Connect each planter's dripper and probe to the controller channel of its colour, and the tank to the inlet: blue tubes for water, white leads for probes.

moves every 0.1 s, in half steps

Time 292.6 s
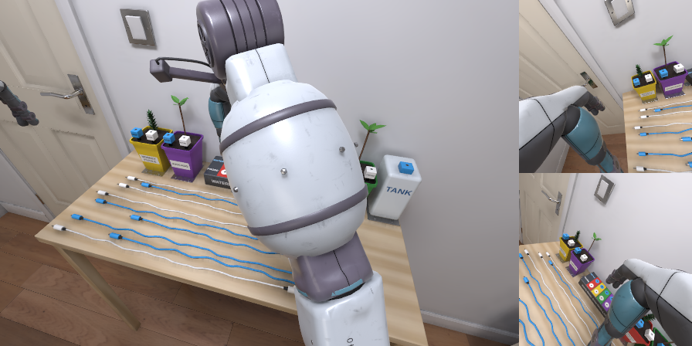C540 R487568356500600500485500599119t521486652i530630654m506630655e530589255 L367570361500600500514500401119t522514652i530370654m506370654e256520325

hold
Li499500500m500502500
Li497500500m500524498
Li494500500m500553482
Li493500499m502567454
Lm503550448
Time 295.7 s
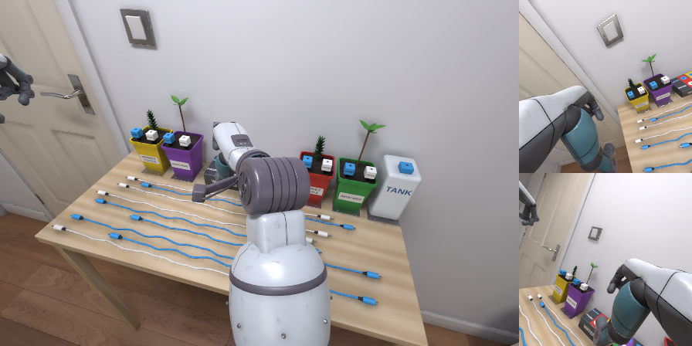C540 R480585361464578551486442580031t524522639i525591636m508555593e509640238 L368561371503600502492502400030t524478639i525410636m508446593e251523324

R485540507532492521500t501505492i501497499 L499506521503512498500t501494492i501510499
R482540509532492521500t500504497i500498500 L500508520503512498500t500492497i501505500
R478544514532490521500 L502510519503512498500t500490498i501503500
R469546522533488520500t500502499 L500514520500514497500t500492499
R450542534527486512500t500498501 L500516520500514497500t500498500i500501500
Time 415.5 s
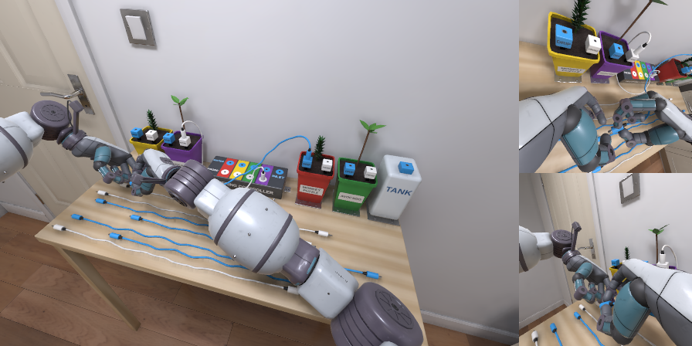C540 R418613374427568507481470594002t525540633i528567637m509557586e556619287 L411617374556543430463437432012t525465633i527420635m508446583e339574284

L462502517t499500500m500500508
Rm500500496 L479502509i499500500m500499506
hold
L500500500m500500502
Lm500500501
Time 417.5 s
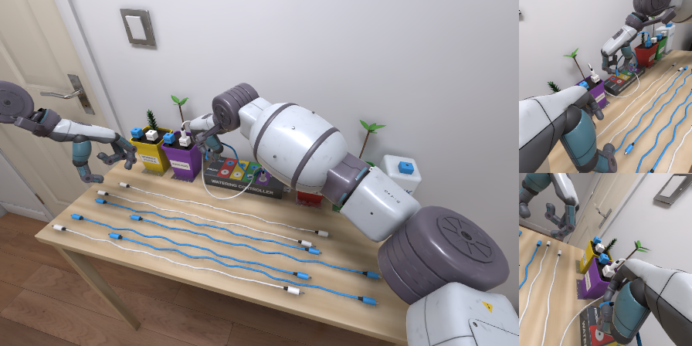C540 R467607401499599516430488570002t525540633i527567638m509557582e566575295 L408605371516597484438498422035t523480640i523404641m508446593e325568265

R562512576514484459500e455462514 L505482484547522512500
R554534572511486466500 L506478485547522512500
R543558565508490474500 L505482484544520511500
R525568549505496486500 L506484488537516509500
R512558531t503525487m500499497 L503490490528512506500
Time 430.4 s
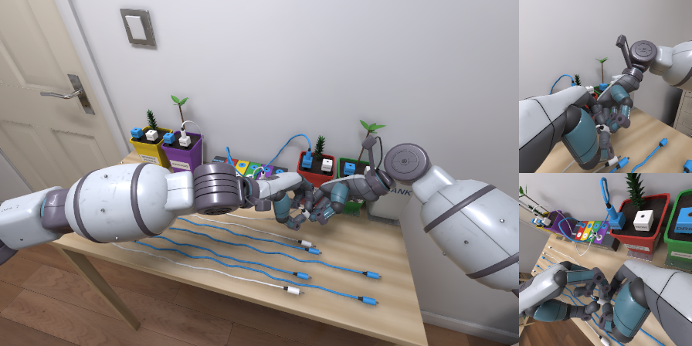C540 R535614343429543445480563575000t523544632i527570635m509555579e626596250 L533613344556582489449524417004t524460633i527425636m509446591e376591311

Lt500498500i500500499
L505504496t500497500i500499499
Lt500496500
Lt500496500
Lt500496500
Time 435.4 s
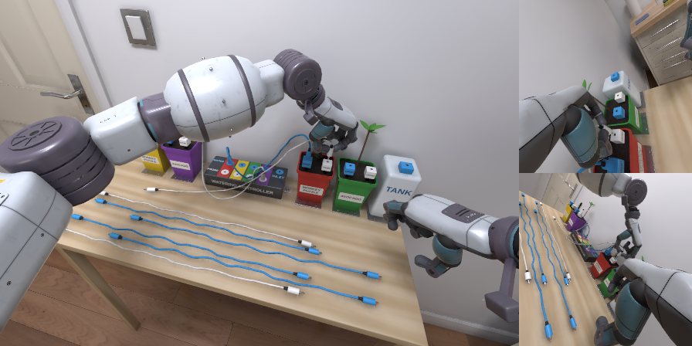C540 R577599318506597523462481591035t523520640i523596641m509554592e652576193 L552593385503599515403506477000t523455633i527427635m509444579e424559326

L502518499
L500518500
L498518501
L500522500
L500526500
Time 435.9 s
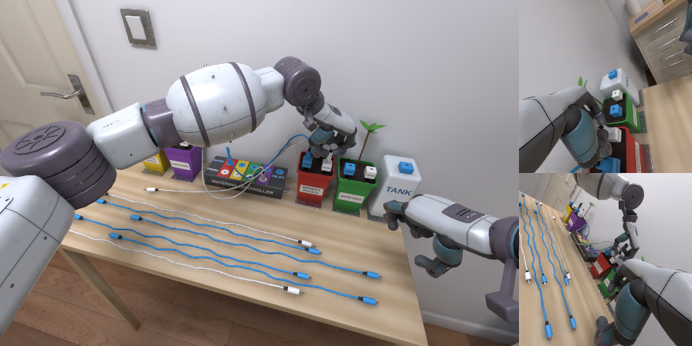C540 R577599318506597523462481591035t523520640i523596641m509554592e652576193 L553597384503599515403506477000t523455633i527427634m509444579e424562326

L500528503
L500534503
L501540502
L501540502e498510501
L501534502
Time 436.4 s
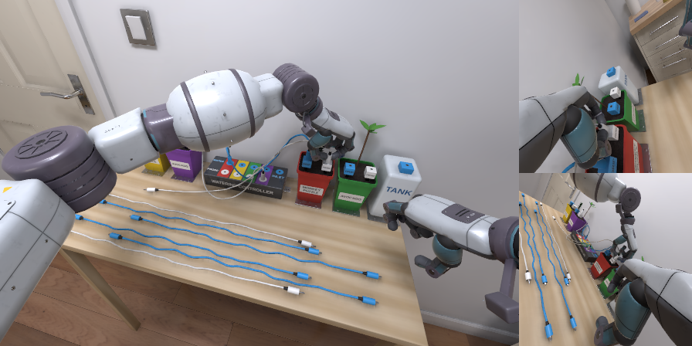C540 R577599318506597524462481590035t523520640i523596641m509554592e652576193 L552599385503599515403507477000t522454631i527427634m509444578e424563326

hold
hold
hold
L502518499
L502504499
L502498499
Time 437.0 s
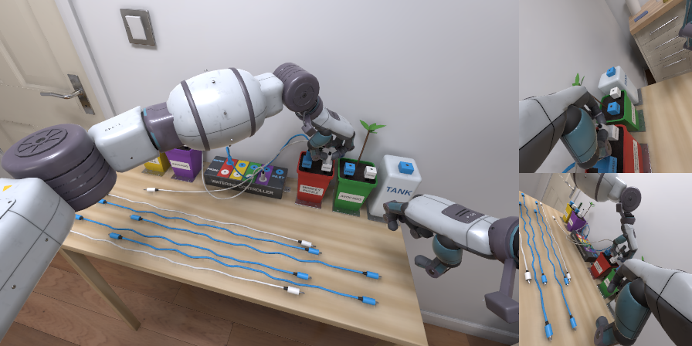C540 R577599318506597523462481591035t523520640i523596641m509554592e652576193 L553599385503599515403506477000t522454632i527427634m509444578e424563326

L502496499
L502496499
hold
hold
L502496499
L500494497
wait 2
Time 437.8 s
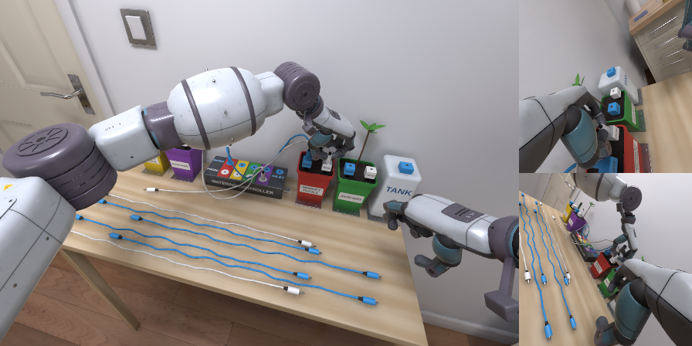C540 R577599318506597523462481591035t523520640i523596641m509554592e652576193 L553599385502599515403506477000t522454632i527427635m509444578e424562326

R499500498 Li504521487
hold
hold
L499500498
hold
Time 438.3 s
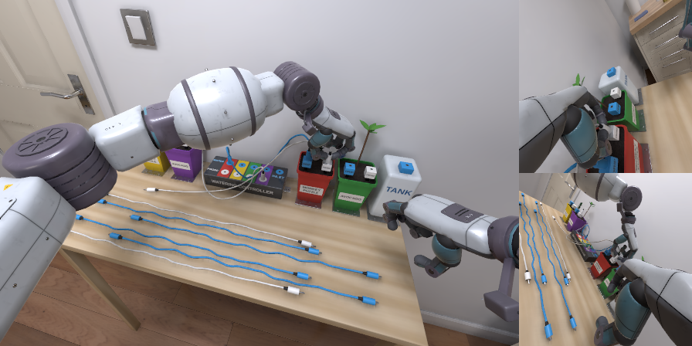C540 R577599318506597523462481591035t523520640i523596641m509554592e652576193 L553599385502599515403506477000t522454632i529427635m509444579e424562326

hold
hold
R485498507500500503500t501503495i501497495 Lt505479488i502520488
R467494513496500505500t501506494i501494494 Lt504488494i501512493m500501505
R450492521496498508500t501509494i502492494 Lt502502499i499500498m500500507
R440490524496498511500t500510497i501491498 L499494496t502509501i499493500m500502511
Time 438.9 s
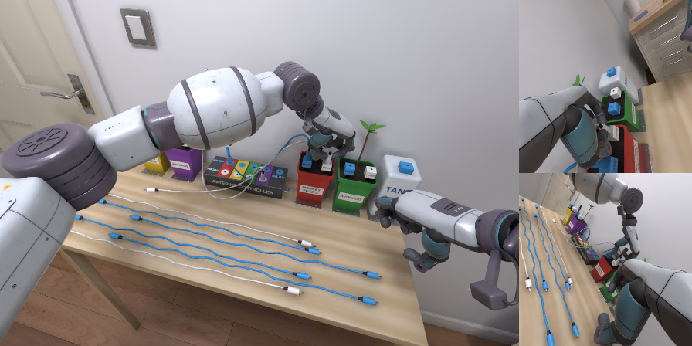C540 R572598320503598522462481591026t524526634i525590636m509554592e651578199 L553599385502599515403506477000t523455632i528427635m509445582e424563326

R436490525494498512500t500508499i501494500 L496472482t502510501i498492500m500500509
R434488526494498512500i500495500 L492446463t501509501i498493501m500499511
R434488526496496511500t500501500i500497500e483502566 L483424439t500503500i498498500m500499509e469456493
R436490525496496511500 L469416428500498500500m500500504e449448489
R436488525494498512500t500501500 L435436442497488500500t500499500i500502500m500501499
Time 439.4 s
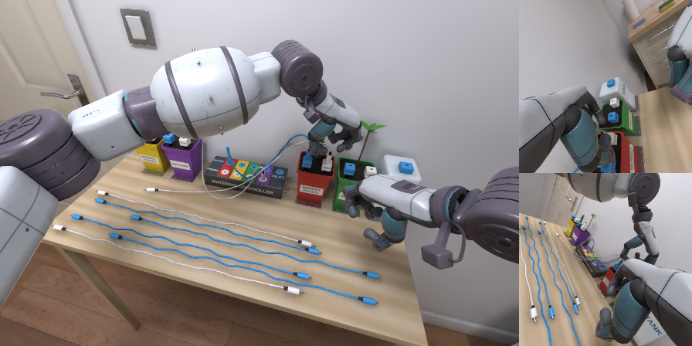C540 R555596327493598517462481591015t524533633i526583635m509554592e647579216 L549585374502599515403506476012t524464633i526419635m509445596e417555325

R434488526494498512500t500499499i500498499 L401466468497478500500t500499500
R431490528494498512500t501504498i501494498m500500498 L379500498494472499500e388494476
R432492530496498511500t500501500i500499500m500500501 L373516516494470499500m500500499
R435490528496498511500t500503500i500498500m500500499 L370524522493468498500
R436490525494496512500t500500501i499503501m500500501 L373526523494468499500e397516466
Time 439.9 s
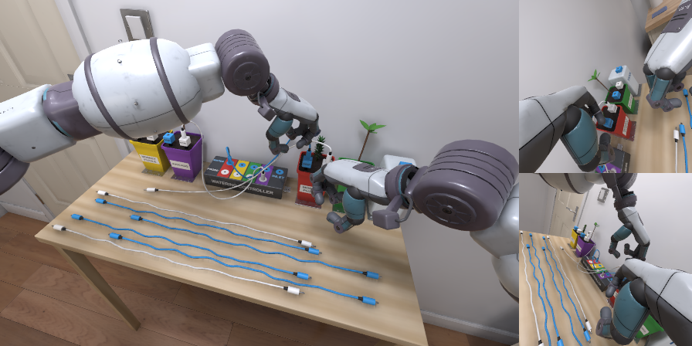C540 R537593333482598512462482591011t524535633i526580635m509554592e640581232 L521583372500599513411506454010t524463633i526421635m509446593e391554319

R436490525494496512500e470502556 L373524523496468498500e401510461
R434490526494498512500m500500501 L373524523494468499500e407512458
R435488528496498511500t500499500i500501500 L372524521496468498500e409514454
R434492526496498511500 L372528521496468501500e416516454
R435490528496498511500 L373524523497470500500e422512452
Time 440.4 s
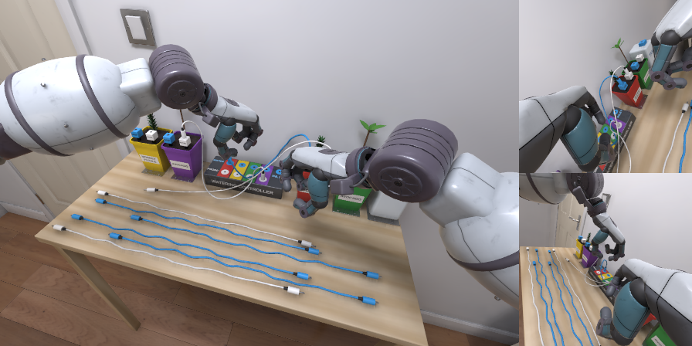C540 R520590340472596506462483591012t524535633i526582635m509554593e632583246 L488590377499600509428506431010t524463633i526421635m509446593e367557308

R436490525494498512500 L375522521494470499500e425508449
R436492525494498512500 L374524520496468498500
R434492526495498514500 L375526521497468500500
R435490528495498514500 L373526523497468500500
R435490528494496512500e459504545 L373526523494468499500e444510447
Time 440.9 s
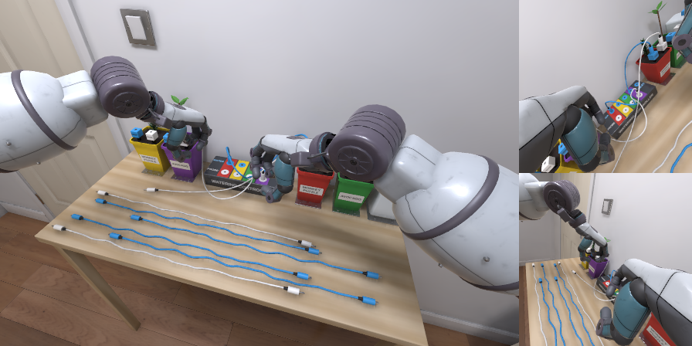C540 R503588346462592501462483591013t524535633i526582635m509554593e622585259 L456596383499600505449504414010t524463633i526421635m509446593e349562294

R434490526496496511500e458502543 L372524521494468499500e445506449
R434488526496498511500e458504543 L374522520497468500500e452506448
R436492525494498512500e456510542 L375528521497470500500e456512450
R435490528495498514500e455508540 L378534522497470500500e462514454
R435490528495498514500 L392556524497472500500e466518460
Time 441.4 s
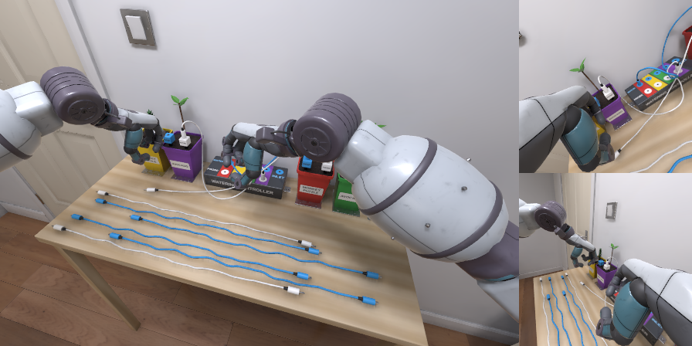C540 R486585353453588495461484591013t524535633i526582635m509554593e610586270 L424603388500600501475501403010t524463633i526421635m509446593e336564281

R434492526496498511500 L410580522497478500500e477520470
R434492526496498511500 L445606520498486501500e489526486
R437488526497498512500 L475614517e498526497
R449498522496500511500 L497608510500498500500e504526505
R464496518496500508500 L505578509
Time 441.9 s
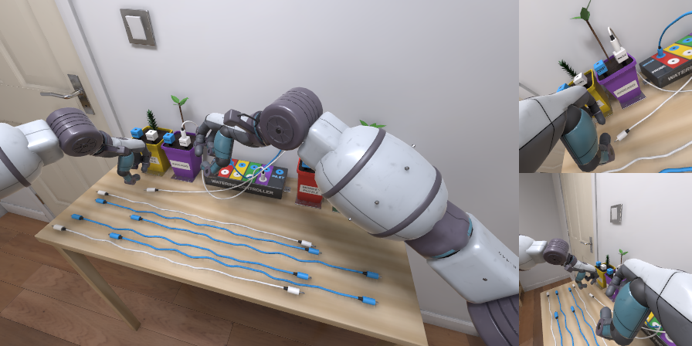C540 R470583359445583490461484591013t524535633i526582635m509554593e598587279 L411627393500600499486499401010t524463633i526421635m509446593e334570278

R481494508 L505540504
L502516499501500502500
hold
hold
hold
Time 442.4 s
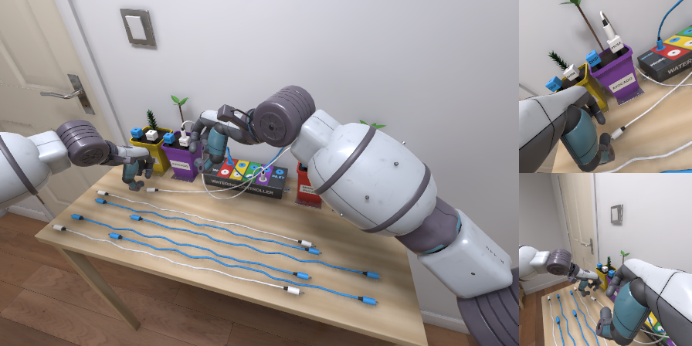C540 R468582360443582490461484591013t524535633i526582635m509554593e596587280 L412632393500600500486500401010t524463633i526421635m509446593e334571278

L503512498500492500500
L506524495500484500500
L509538495500482500500
L506542498500488500500
L503536500500494500500
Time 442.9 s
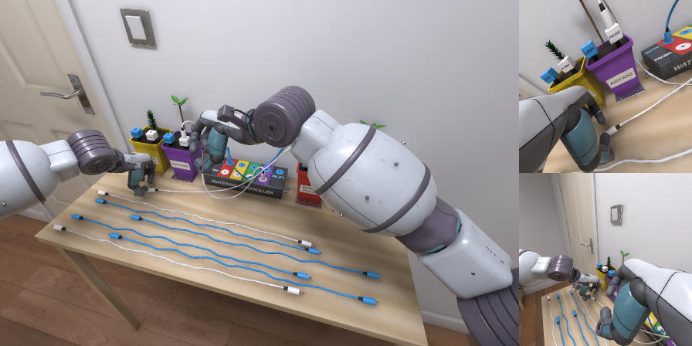C540 R468582360443582490461484591013t524535633i526582635m509554593e596587280 L413639392500600500496500400010t524463633i526421635m509446593e335573280

L501522502
hold
hold
L500500500
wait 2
R490502503 Lt500498500i501503500
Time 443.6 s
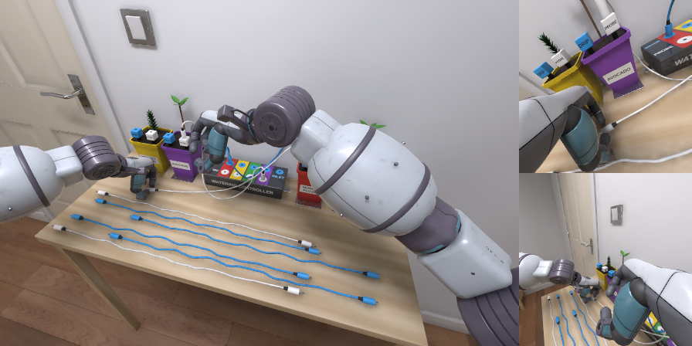C540 R468582360443582490461484591013t524535633i526582635m509554593e596587280 L413642393500600500497500400010t524463633i526421635m509446593e336574280

R481502508500498500500 Lt500496500i501505500
R470504511500496500500
R464504513 Lt500497500i500505500
R461504512500496500500 Lt500497500i500505500
R461502512 Li500505500
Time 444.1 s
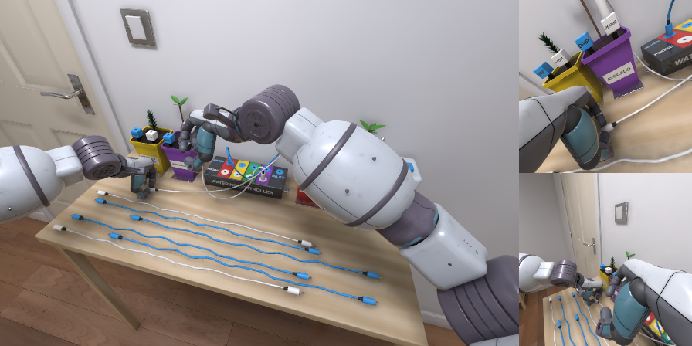C540 R460583362444582488459484590013t524535633i526582635m509554593e589587284 L413642393500600500497500400002t524459633i527427635m509446593e336574280

R461504512 Lt500497500i501505500
R461504512503498500500 Lt500498499i500502499
R461504512501496502500 Lt501492495i502508495m500500497
R461504512500496500500 L499496498t502486492i503513491m500501496
R460504514500496500500 L499470496t502485492i503514491
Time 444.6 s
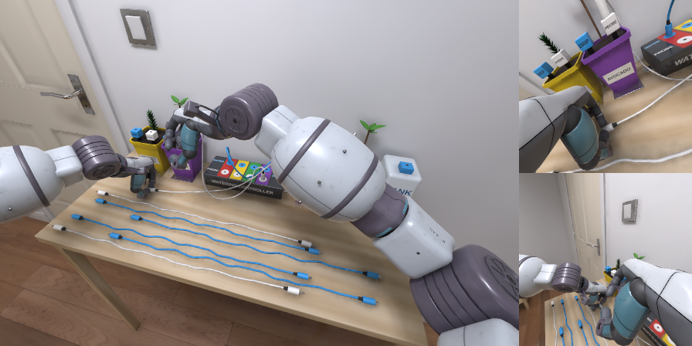C540 R451584365444582486456484588013t524535633i526582635m509554593e581588288 L413642393500600500497500400000t524457632i528430635m509446591e336574280

R460504514 L501442492496500495500t502484493i503516491m500500496e491480492
R461504512500498500500e469492516 L505430481484500482500i502516491m500500496e494476492
R463504511500498500500 L509436473469498471500m500500496e495480494
R461500512503496500500 L513448472461498462500m500500496
R461510512 L515466471458500459500
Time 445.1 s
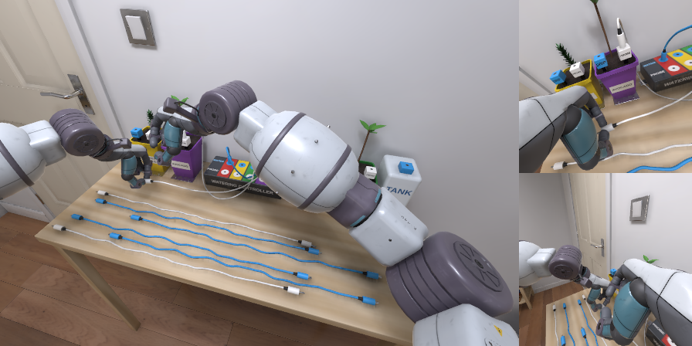C540 R441584368444582485453484587013t524535633i526582635m509554593e572586292 L416627387517597483497484401000t524457633i527430636m509446585e334570279

R463514514500498500500 L515476471458500459500m500500496
R467518513500498500500 L515476471458500459500
R471524508500498500500 L517476469459500461500m500500497
R476530506 L517476469459500461500
R482536504 L518478468458500459500m500499498
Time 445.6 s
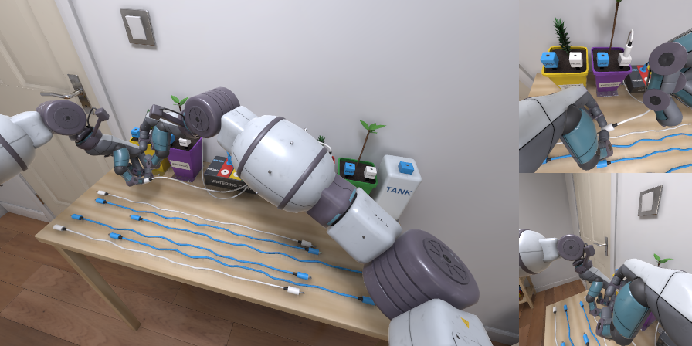C540 R433590371445582484452484586013t524535633i526582635m509554593e564588294 L421620378547575453486453413000t524457633i527430636m509446580e335572280

R487538503 L518482468458500459500e506510508
R491536502 L516484472463498463500
R491534502 L513486477469498471500
R492548503e498522497 L507490487481500482500
R492564506e496530495
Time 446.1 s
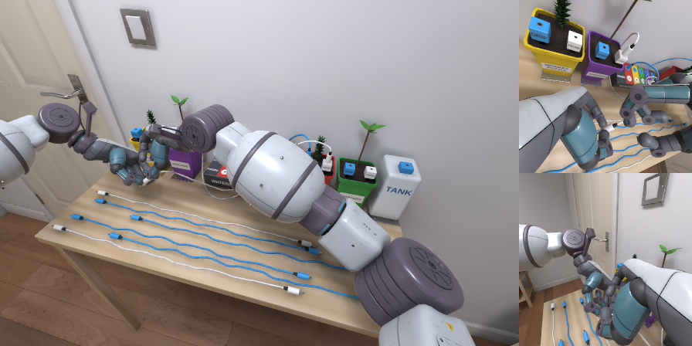C540 R430600372445582484452484586013t524535633i526582635m509554593e562594294 L426615370563544436471437428000t524456633i527430636m509445579e336575281

R495566509e495532494 L501500502499500498500
R495550506
R497526502
hold
R500500500
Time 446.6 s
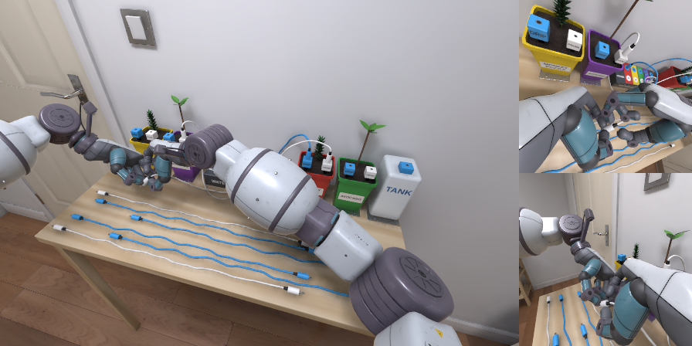C540 R429610373445582484452484586013t524535633i526582635m509554593e561599293 L426615371564543436471437428000t524456633i527430636m509445579e336575281

hold
L500500500
hold
Rm499501501
R499502498501502502500t500503500i500498500
R496508498505508506500t500505500i500495500
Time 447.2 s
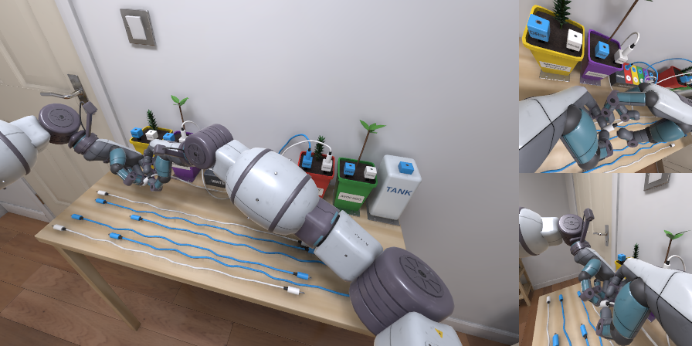C540 R429610373444582485452484586013t524535633i526582635m508555593e561599293 L426615371564543436471437428000t524456633i527430636m509445579e336575281

R493514498509514511500
R491516495511516511500i500495500m501500500
R492512493510514510500i500495500
Ri500495500
Rt500502500i500495500
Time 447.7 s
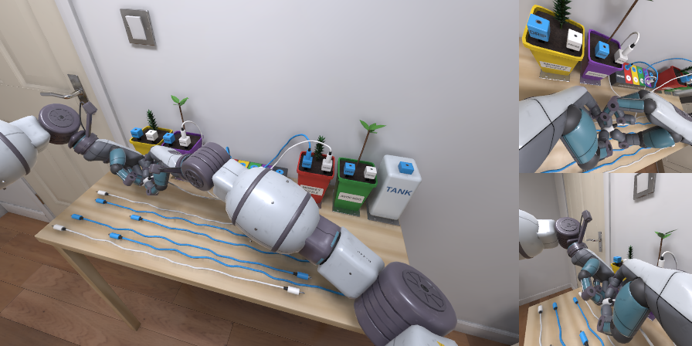C540 R427613373437578497463474589004t524540633i527574635m509555593e564606290 L426615370564543436471437428000t524456633i527430636m509445579e336575281

R497502500t500503500i500501500
Rt500504500i500501500
Rt500504500
Rt501505497i501493497m500500499
Rt502513493i503484492m500500496
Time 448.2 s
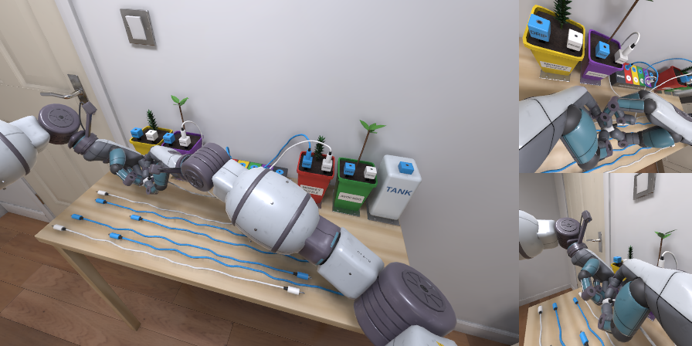C540 R427613373437578497463474589001t524543633i527574635m509555592e564606290 L425615371564543436471437428000t524456633i527430636m509445579e336575281

Rt503521488i504477487
Rt503521488i505478487m500500496
Rm500500496
Rt503522488m500500496
Rm500500496 Lt503486494i503515491m500499500
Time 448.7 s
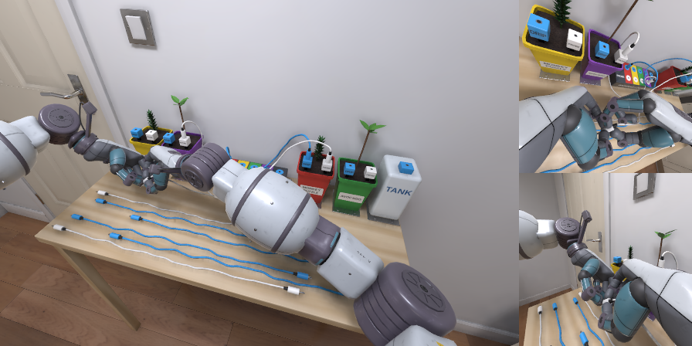C540 R427613373437578497463474589000t524544632i527572635m509556587e564606290 L426615370564543436471437428000t524457633i527430636m509445579e336575281

Rm500500496 L500500500t501494497i501507496
Lt500501500i499500500m500501500
Ri505478486m500500496 L498500501i499499500m500501500
Rt503520490i504480488 L497502500t500501500i500499500
Rt503518491i504482489m500500496 L494504499t500501500i500499500
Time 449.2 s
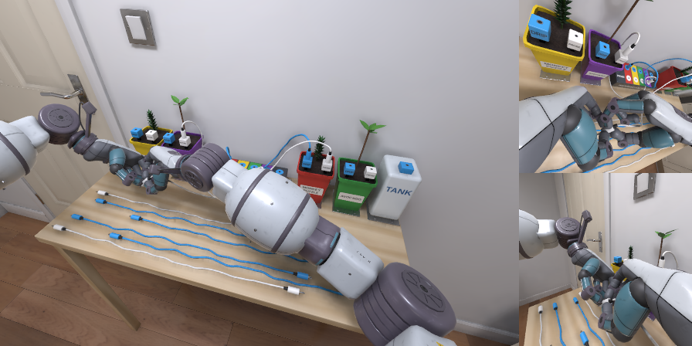C540 R427613373437578497463474589000t524544632i527572635m509556583e564606290 L425615370564543436471437428001t524458633i527429636m509445579e336575281

Rt502514493i503485492 L490508497t500502500i500498500
Rt502510495i502489494m500500497 L479512499t500506500i499493499m500500502
Rm500500497 L467514503t501509501i499490499m500500507
Rt501510496 L456512509t501506500m500500510
L454510513m500501509
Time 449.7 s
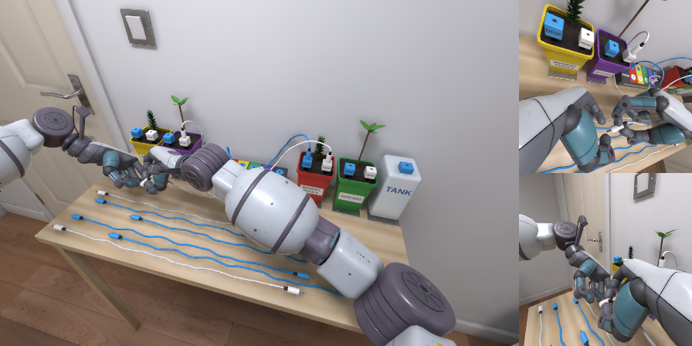C540 R427613373437578497463474589000t524544633i527572635m509557579e564606290 L419617371564543436471437428013t524466633i526420635m509446585e335576280

L467504510t500499500m500500507
Rt501511495i502488494 L485500504t500499500
Rt502512494i502487493
L500500500m500500501
Rt502513494i503486493 Lm500500501
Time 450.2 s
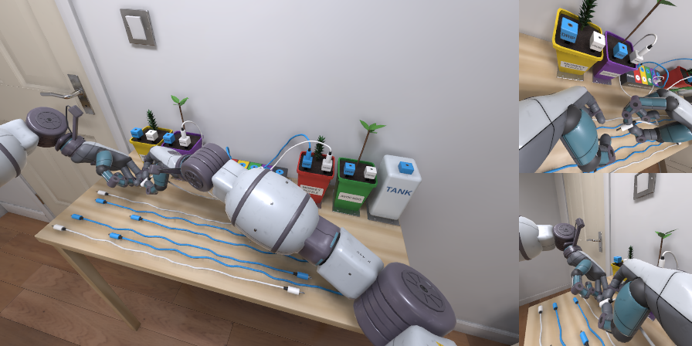C540 R427613373437578497463474589000t524544633i527572635m509556579e564606290 L415618372564543436471437428013t524465633i526418635m509446592e335576279

R505500504502500499500 L500498500503502500500t500503500i500497500
R519496511504496492500 L500492500514508505500t500506500i499494500
R534492521506494482500 L499484498525514509500t500509500i499491500
R552486531510490474500t502514494i500485492e517438512 L499476496537518512500t499511504i498490504
R563486535514488469500t502515493i500484491e520432512 L497472492544522514500t498510506i498491506
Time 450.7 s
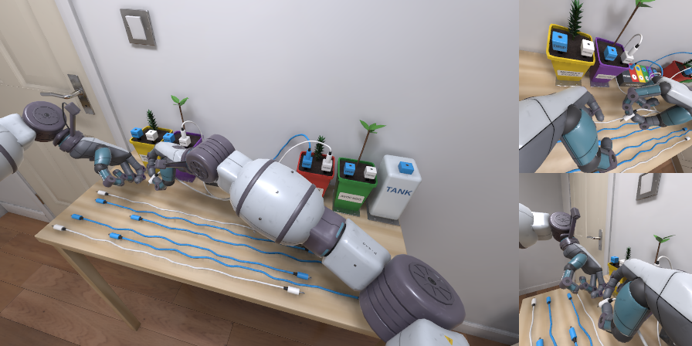C540 R433612376446584498457474587000t524544633i530571636m509556579e566600291 L414616372556556439467447422026t524474634i525409636m509446593e334575278

R568484538514486466500t503516492e516432511 L497470492548524516500
R565488538514486466500t503518491i503482489e510438510 L497472492546526517500t499503503
R565486541514486466500t504519490i504481488e506442508 L497472492545524516500
R565490538514486466500t504521489i505479487 L497476490545524516500t500500501
R565488538513486465500t504523487i505477485 L497472490547524514500
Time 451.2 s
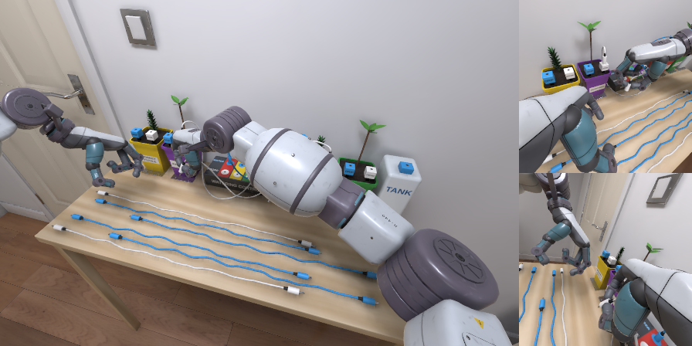C540 R451609386472596505440479577000t523544633i527571636m509556578e569585293 L412610371535584458455476414035t522480640i523404641m509446593e329571271

R565488535513486465500 L497474490547526514500
R564488536513486467500t504522488i505478486 L496474488547526514500
R565494538513488467500t504524487i505477485 L496478488545524516500
R566500542514488466500t504521488i505479486e497462502 L496476488545524516500t501500500
R560514542514488469500t503519490i504481488e495470504 L496478488545524516500
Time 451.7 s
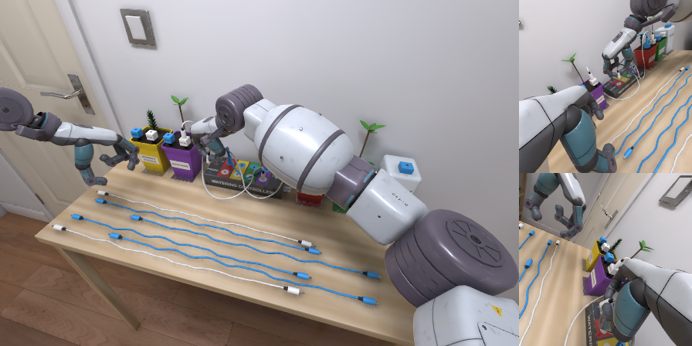C540 R469608397500599514427490567000t523544633i527572636m509556578e569575294 L411604370516598490438502422035t523480640i523404641m509446593e323570262

R546538543510490477500t503517492i504482490e490496503 L496478488547526514500
R531560539505494486500t503519490i504481488e485518504 L494482489544524514500
R516558533t504521489i505479487 L495484494536518510500
R507544522t504522488i505478486 L496490495523512507500
R503522510 L498494497512506503500
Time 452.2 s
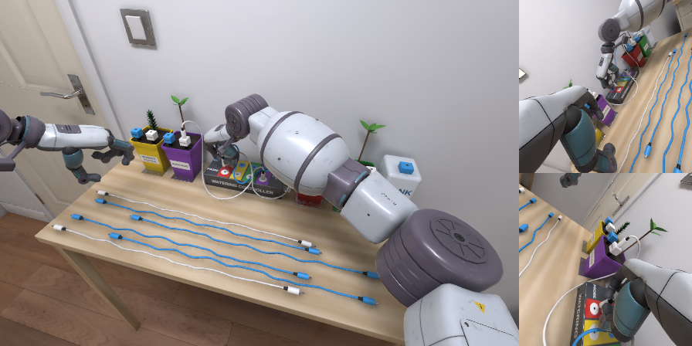C540 R477619406510598519423496563000t523544633i527571636m509556578e566577295 L409600369506597522424519438035t523480640i523404641m509446593e319569252

Rt503519490i504480488
Rt503515493i504484491m500500498
Rt502511495i502488493
Rm500500499
Rt503512495
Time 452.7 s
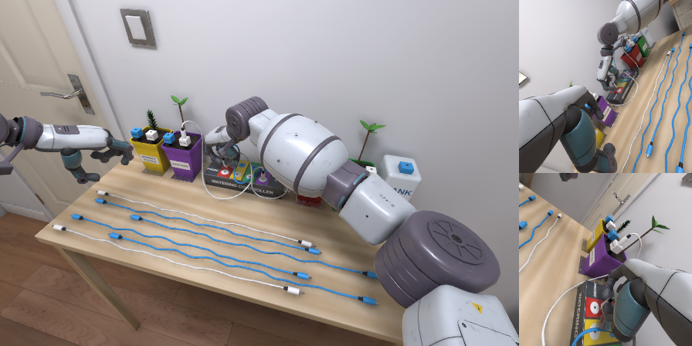C540 R477620406510598519423496563000t522545633i529569636m509557577e566578295 L409600369506597524423520439035t523480640i523404641m509446593e319569251

Ri500489494m500499501
Rt502508496i501493497
Rt502510495i502491496m500500501
Rt503513494i503488494m500500501
Rt503516492i503486492
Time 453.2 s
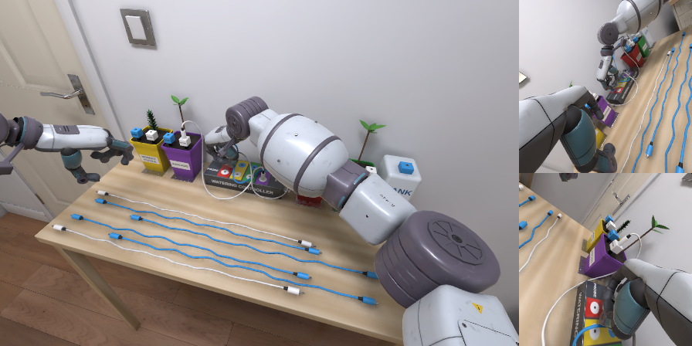C540 R477620406510598519423496563000t524550631i529564633m509556578e566578295 L409600368506597524423520439035t523480640i523404641m509446593e319569251

Rt503518490i502484490
Rt505520489i504483489
R500498500t505521488i504481488 Lt500499498i500502498
R499480496 L500502503492500496500t501495493i501505494
R497466492t505521487i504481487 L498504504488500494500t501492493i502508494
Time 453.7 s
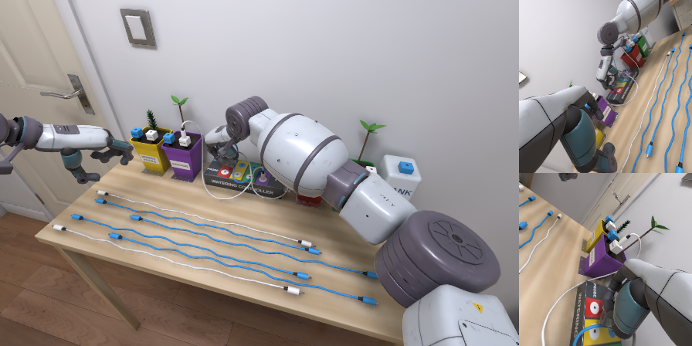C540 R477619406510598519423496563000t523550632i528563634m509556579e566577295 L409600369507597522424519439032t524478638i524406639m509446593e319569252

R498472494t505522486i504480486 Lt501490495i502509496
Lt500491499i501510499
Li501505500
R500500500 Lt500496500i500504500
Lt500500499
